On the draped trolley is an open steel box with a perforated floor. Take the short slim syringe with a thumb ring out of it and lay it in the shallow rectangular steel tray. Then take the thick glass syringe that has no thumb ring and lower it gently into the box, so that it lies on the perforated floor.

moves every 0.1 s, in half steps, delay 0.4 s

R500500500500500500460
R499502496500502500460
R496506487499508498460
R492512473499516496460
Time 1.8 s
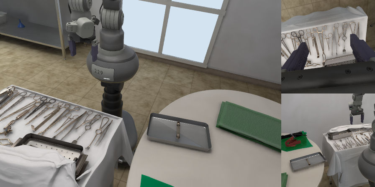C536 R448601454500600500595500470094e465489518

R489520457498526494460
R484530442496534493476
R483536430495542491500
R480540420493546492500
R479542417493550492500
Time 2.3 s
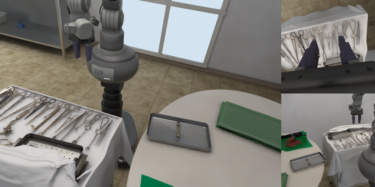C536 R447603451502600500593498464025e464490514

R478542415493550492500
R476542415491550492500
R476542415491550492500
R477544417489550493500
R478544415489552493500
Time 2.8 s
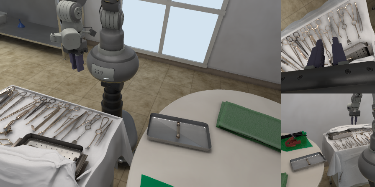C536 R444609438506600496581493441021e462494502

R478544415488552493500
R478542415488552493500
R478542415488550495500
R478542415488550495500
R478542415487550498500
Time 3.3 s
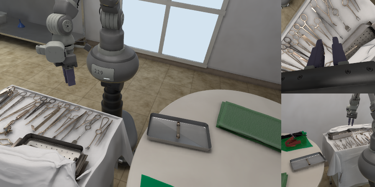C536 R439618421509599488554485417021e458503486

R478542415487550498500
R478542415487552500500
R477544413487552500500
R477546413487552500500
R478550415485550500500
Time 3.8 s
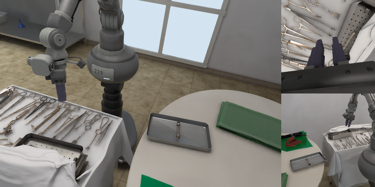C536 R435626406507598479527478406021e457511477

R478554415486550502500
R480554420486548502500
R482552428489544504500
R486544441490536503500
R490534455492526502500
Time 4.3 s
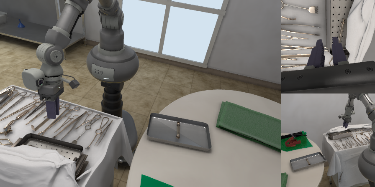C536 R430636389498595470491470405021e460525464

R495522470494516502500
hold
hold
hold
hold
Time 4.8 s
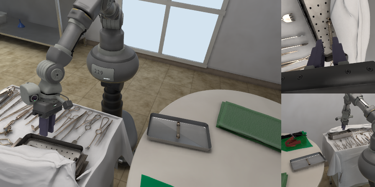C536 R428644377490594466471465411021e465537456

R489508504
R476518505
R456534507498502501500
R442546509
R441554506
R449556499498502501500
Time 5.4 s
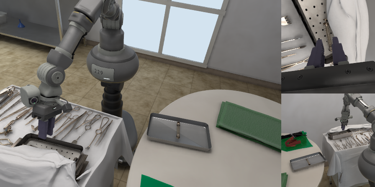C536 R427645377489593466470464412021e464538455

R464556490
R476550484
R486544483
R491536484
R496524489
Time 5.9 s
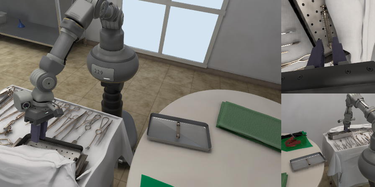C536 R418653378488593465469463412021e457543454

hold
hold
hold
hold
R500500500500500500497
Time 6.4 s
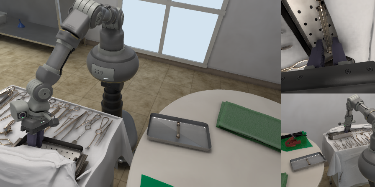C536 R415661375488593465469463413021e454552451

hold
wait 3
R500500500500500500497
hold
R500500500500500500497
hold
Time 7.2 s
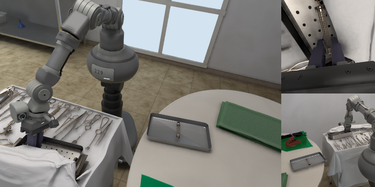C536 R415662374488593465469463413018e454552451

hold
hold
R501500502500500500497
hold
hold
R500502500
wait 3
R501496510504500499500
R504486520508500498500
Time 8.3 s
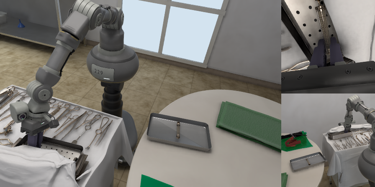C536 R415662374488593465469463413014e454553451

R510466526511500496500
R515442527513500496500
R520420525515500495500
R524406524515498495500
R539400526515492495500
R559406530513484496500
R589430538510472497500
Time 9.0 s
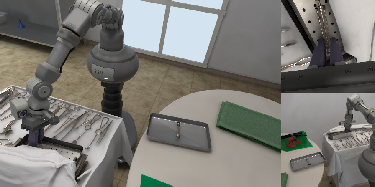C536 R416659377489594469468467411014e456549452

R612456545508460498500
R630478548506452498500
R637490550504448499500
R641494551504446499500
R642498553504446499500
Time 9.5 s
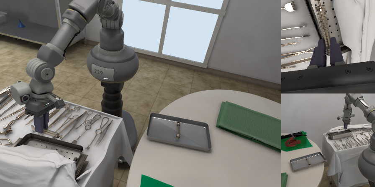C536 R426641383494597477475476406014e464533458

R642498553504446499500
R641500551502446499500
R641498551502444499500
R641498551502444499500
R639498551502446501500
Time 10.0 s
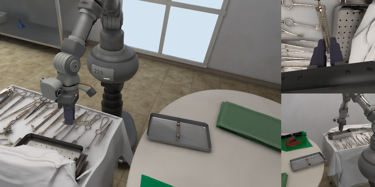C536 R452639393502598479508479403014e472523464

R641498551502446501500
R639500551502446501500
R641498551502446499500
R639500551502446499500
R639500551502446499500
